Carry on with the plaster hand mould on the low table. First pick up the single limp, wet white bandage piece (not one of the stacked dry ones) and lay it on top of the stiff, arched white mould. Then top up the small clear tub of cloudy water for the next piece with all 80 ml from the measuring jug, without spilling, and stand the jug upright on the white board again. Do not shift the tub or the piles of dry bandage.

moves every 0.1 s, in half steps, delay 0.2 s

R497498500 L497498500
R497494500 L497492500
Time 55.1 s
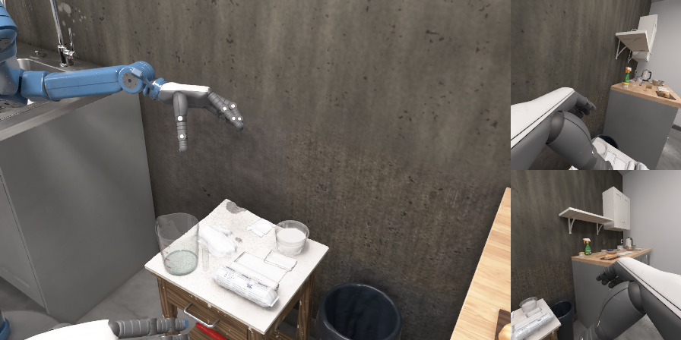C533 R458652370536567565592464486136t521485675i530648677m506649678r482650673l460647646e308612289 L477645530541567438409526468136t521515675i530352677m506351678r482350673l460353646e317633582

R497482500e503482500 L497480500e503486500
R497464500e503466500 L497464500e502468499
R497450500e502454499 L497452500e504458499
R496444501e502452499 L496444501e506458501
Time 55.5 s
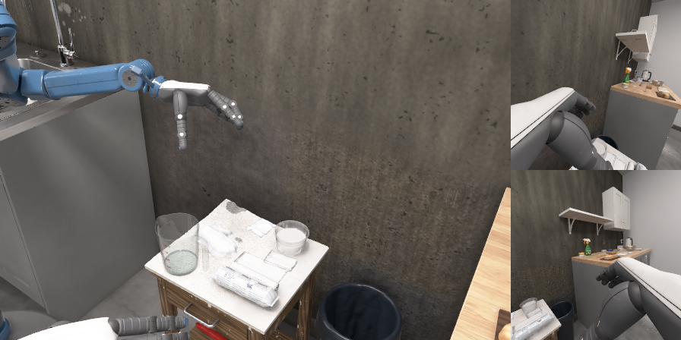C533 R458649370536567565592464486136t521485675i530648677m506649678r482650673l460647646e308611289 L477642529541567438409526468136t521515675i530352677m506351678r482350673l460353646e317632582

R496446501e502454499 L497444500e506458501
R497452500e502454499 L497450500e506458501
R497460500e504456499 L497458500e504460499
R498458501e504456499 L497458500e503462500
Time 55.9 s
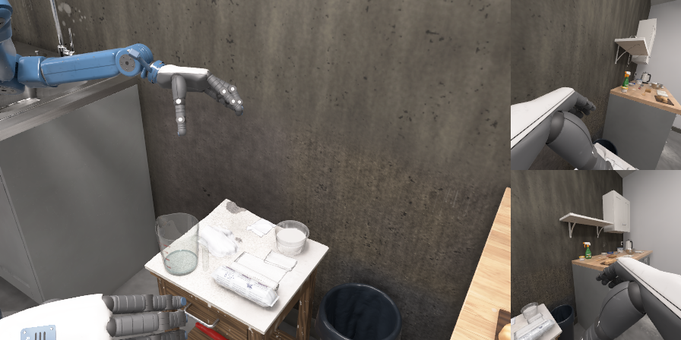C533 R458638370536567565592464486136t521485675i530648677m506649678r482650673l460647646e308602289 L477631530541567438409526468136t521515675i530352677m506351678r482350673l460353646e317622582

R498458501e503458500 L497460500e502462499
R497460500e503458500 L497462500e503462498
R496470501e503460500 L497470500e499464496
R496484501 L497482500e500478497
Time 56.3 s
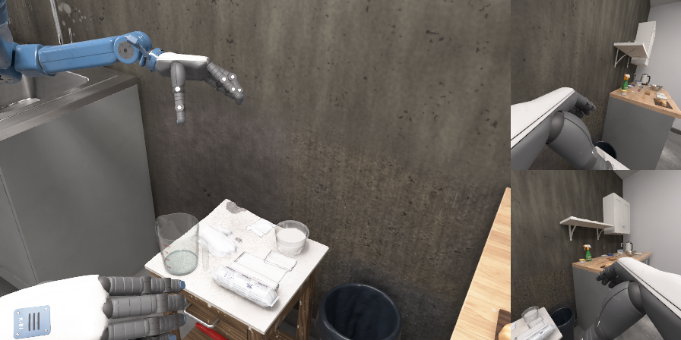C533 R458630370536567565592464486136t521485675i530648677m506649678r482650673l460647646e308593289 L477623530541567438409526468136t521515675i530352677m506351678r482350673l460353646e317613582

hold
hold
hold
hold
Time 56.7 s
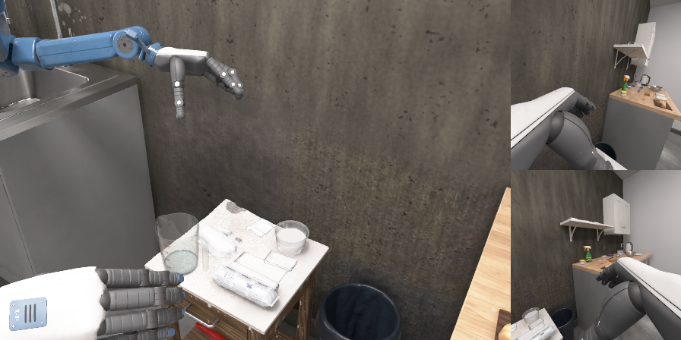C533 R458627370536567565592464486136t521485675i530648677m506649678r482650673l460647646e308587289 L477620530541567438409526468136t521515675i530352677m506351678r482350673l460353646e317607582

L508510501502496503500t500499500i500501500m500501500r500501500l500501500
R497496500 L522528503506492508500t500496501i500504501m500504500r500505500l500503502
L540546503510490513500t500493501i500507501m500508500r500508500l500505503
L548558504512486516500t500491501i500509501m500510500r500510500l500507504
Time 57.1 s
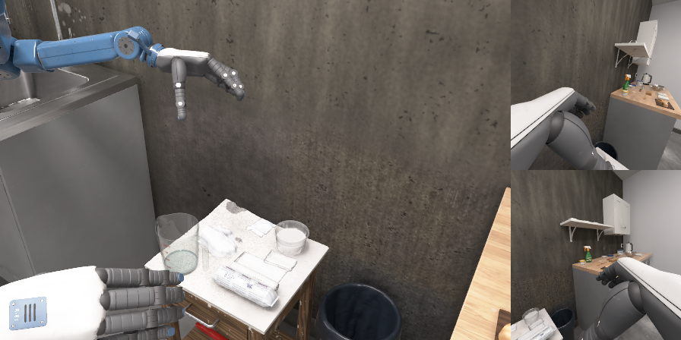C533 R458627370536567565592464486136t521485675i530648677m506649678r482650673l460647646e308587289 L478622530541568440409525466136t521515675i530353677m506351678r482351673l460354646e318609581

L553570508514482519500t500490500i500510500m500511500r500510500
L554576510515480521500t500489500i500510500m500511500r500510500l501507503
L554580510517478520500t500489500i500510500m500511500r500510500l501507503
L550582510519476519500t500489500i500510500m500510500r500511500l500508503
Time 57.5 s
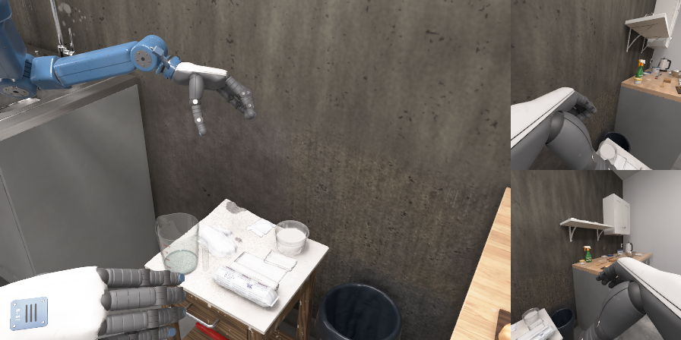C533 R459627370536567565592464486136t521485675i530648677m506649678r482650673l460647646e308587289 L489637532537578450411516458117t522503677i530365678m506364678r482363673l460361650e330620575

L546584508519474519500t500489500i500510500m500510500r500511500l500507503e570552446
L543586508517474517500t500489500i500510500m500511500r500511500l500507502e567548443
L538588507518472514500t500489500i500511500m500511500r500510500l500508501e560548433
L535590507520472513500t500490500i500511500m500511500r500511500l500510500
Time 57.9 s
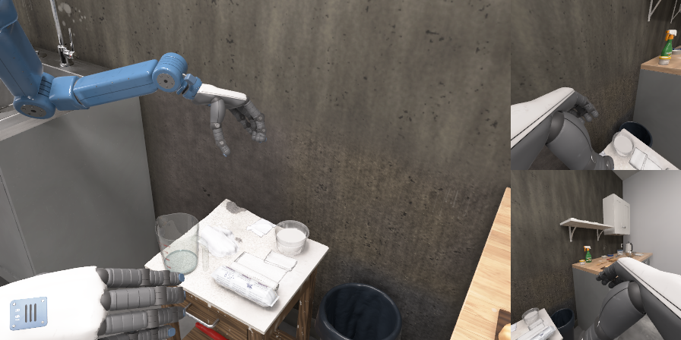C533 R458627370536567565592464486136t521485675i530648677m506649678r482650673l460647646e308587289 L500656535533588465417509445090t522489677i530378678m506378678r482377673l461371654e346632565

L529590506520472510500t500490500i500511500m500511500r500511500l500510500
L525592504518470507500t500491500i500511500m500511500r500511500l500510500
L518596501518468504500t500492500i500505500m500505500r500505500l500510500e529540409
L514594499518470501500t500498500i500504500m500504500r500504500l500505500e526534411
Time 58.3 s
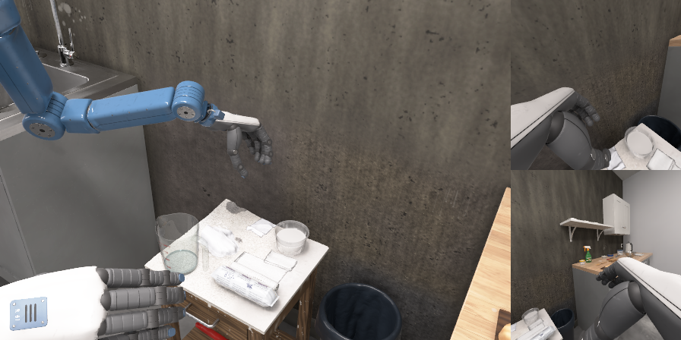C533 R458627370536567565592464486136t521485675i530648677m506649678r482650673l460647646e308588289 L507676538530594483429510430062t522476677i530392678m506392678r482391673l461384655e357641550

L508586497519472499500t500498500l500505500e520528416
L504574495515476497500i500503500m500501500e520516446
L499556496512482496500t500493499i500505499m500502499e519504481
L498538497508488497500t500498500i500500499m499500500e516502491
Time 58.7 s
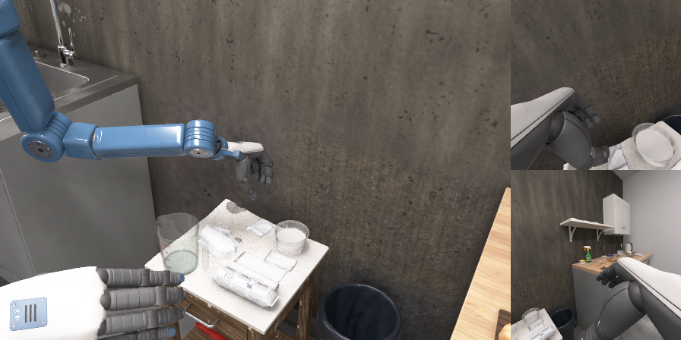C533 R458627370536567565592464486136t521485675i530648677m506649678r482650673l460647646e308588289 L511696539531595501445518418052t522471677i530398678m506398678r482397673l461393655e362648533

L496518498504494499500i500498500m500500501e510502490
Lm500499501e507502492
L497498500
Lt500501500
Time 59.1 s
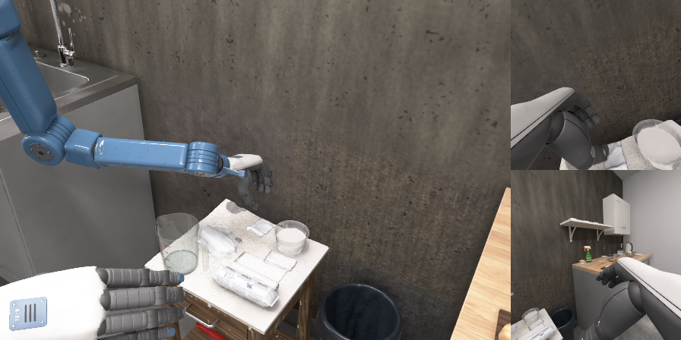C533 R458627370536567565592464486136t521485675i530648677m506649678r482650673l460647646e308588289 L511703539532595508452523415049t522468677i530398678m505398678r482397673l461394655e365649529

hold
hold
L497496500
L496494501
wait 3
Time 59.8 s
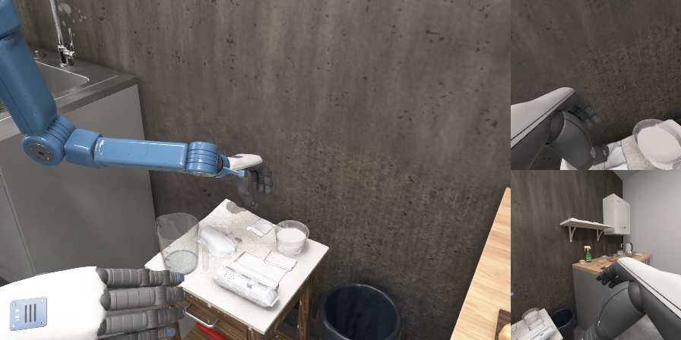C533 R458627370536567565592464486136t521485675i530648677m506649678r482650673l460647646e308588289 L511703539531595508452523415050t521469677i530398678m506398678r482397673l461394655e365649529

L501514502499500506500
L506530501495502514500
L507550500494502522500
L510560500493504528500e563492501
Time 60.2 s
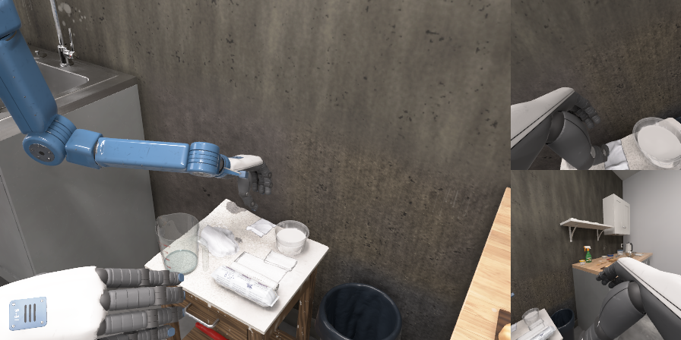C533 R458627370536567565592464486136t521485675i530648677m506649678r482650673l460647646e308588289 L511705539529596507451521415050t521469677i530398678m506398678r482397673l461394655e365649529

L512568499491504532500e571490502
L511564502493504530500
L507558500494504522500
L503548500497502512500
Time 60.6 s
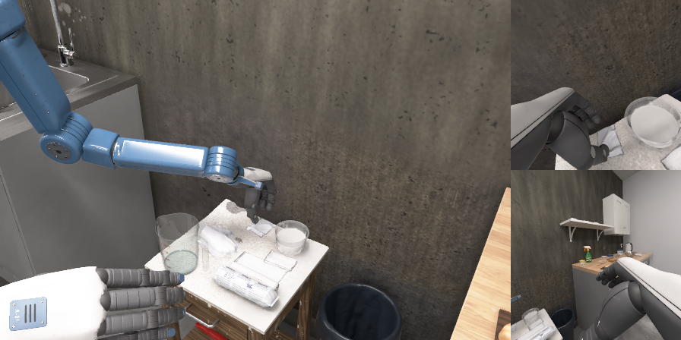C533 R458627370536567565592464486136t521485675i530648677m506649678r482650673l460647646e308588289 L512720538508600500446505416050t521469677i530398678m506398678r482397673l461394655e377648530

L498534501
L499522498500500500500
L496514498m500499500
hold
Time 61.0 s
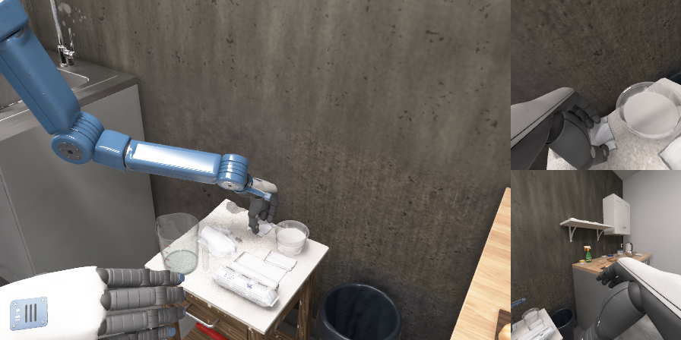C533 R458627370536567565592464486136t521485675i530648677m506649678r482650673l460647646e308588289 L513729539500600499445499416049t521469677i530398678m506399677r482397673l461394655e385647528

hold
Lm500498501
Lt500499500i500501500m500499501r500501500l500501500
L495508496t500495500i500504500m500503501r500505500l500505500
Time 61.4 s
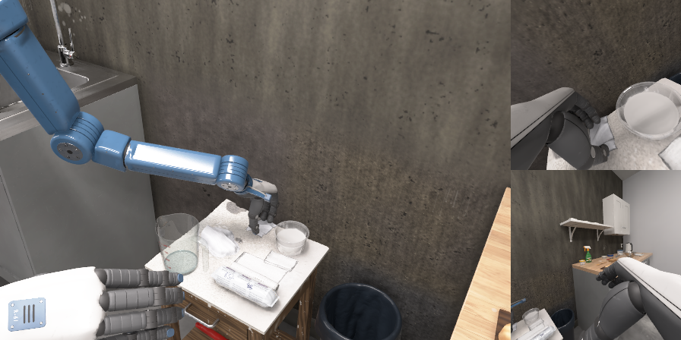C533 R458627370536567565592464486136t521485675i530648677m506649678r482650673l460647646e308588289 L513729539500600499445499416049t521469677i529398678m505399677r482397673l461394655e385647528

L495504496
Lt500495500i500505500r500505500l500505500
Lt500496500i500506500m500499501r500505500l500505500
Lt500496500i500506500r500505500l500505500
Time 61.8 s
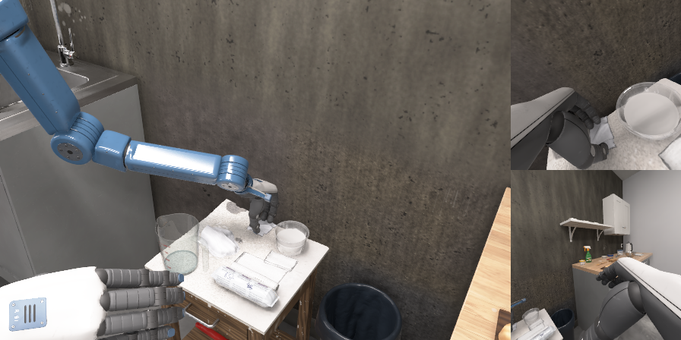C533 R458627370536567565592464486136t521485675i530648677m506649678r482650673l460647646e308588289 L513729539500600499445499416044t522465677i529399678m505400677r482402673l461398655e385647528

L493506498t500496500i500502499r500505500l500505500
Lt500496500r500505500l500505500
Lt500496500r500505500l500505500
Lt500496500i500501500r500505500l500505500
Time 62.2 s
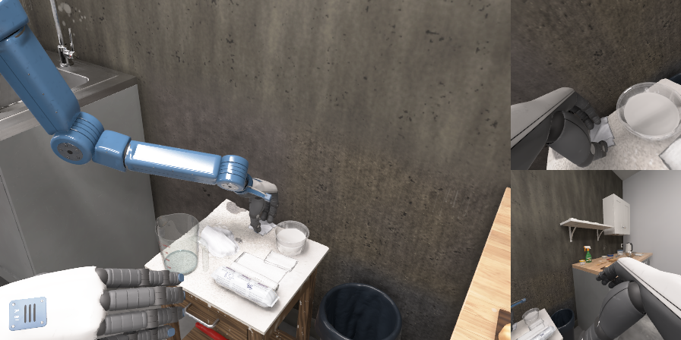C533 R458627370536567565592464486136t521485675i530648677m506649678r482650673l460647646e308588289 L513729539500600499445499416040t522461677i529400678m505400678r482408673l461405655e385647528

Lt500496500i501500500r500505500l500505500
Lt500496500r500505500l500505500
Lt500495500r500505500l500505500
L496506498t499495500i500501500r500505500l500505500
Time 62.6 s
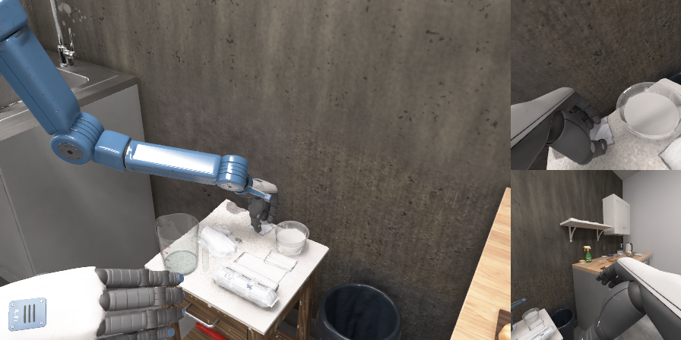C533 R458627370536567565592464486136t521485675i530648677m506649678r482650673l460647646e308588289 L513729539500600499445499416037t522458677i530399678m505400678r482414673l461411655e385647528

Lt499494500r500505500l500505500
L494506499t500494499r500505500l500505500
Lt500493499i500501500r500505500l500505500
Lt500494499r500505500l500505500
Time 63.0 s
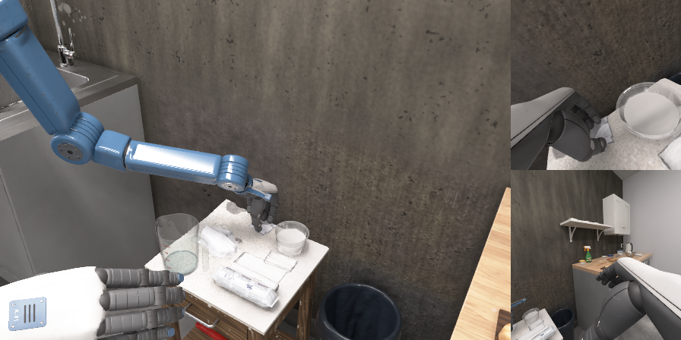C533 R458627370536567565592464486136t521485675i530648677m506649678r482650673l460647646e308588289 L513729539500600499445499416033t521454677i530399678m505399678r482421673l461418655e385647527

Lt500496500r500505500l500505500
Lt500497500r500505500l500505500
Lt500497500l500504500
Lt500496500
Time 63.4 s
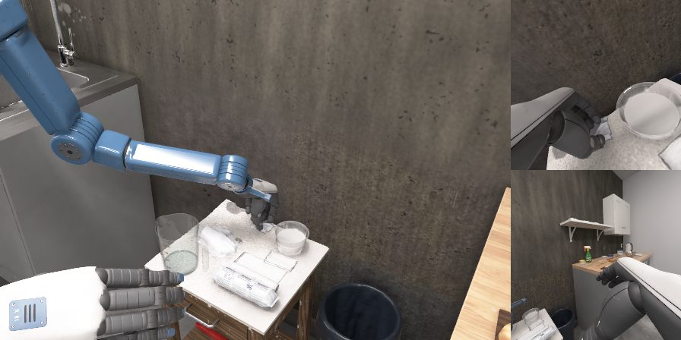C533 R458627370536567565592464486136t521485675i530648677m506649678r482650673l460647646e308588289 L513729539500600499445499416026t521447677i530399678m505400678r482427673l461424655e385647528

Lt500496500
L494504499t500496500
L494500499t500496500
L494490499t500496500
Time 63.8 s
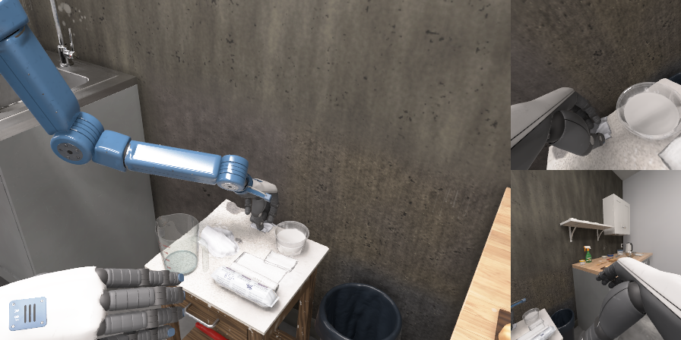C533 R458627370536567565592464486136t521485675i530648677m506649678r482650673l460647646e308588289 L513729539500600499445499416023t522444677i530399678m505400678r482430673l461427655e385647528

L494478499499500498500t500496500
L494458499502500493500t500496500
L494442499505498486500t500492497i499506499m501504499r500477500l500476500
L493430498506498478500t501483493i499512498m501507498l500477500e463504510
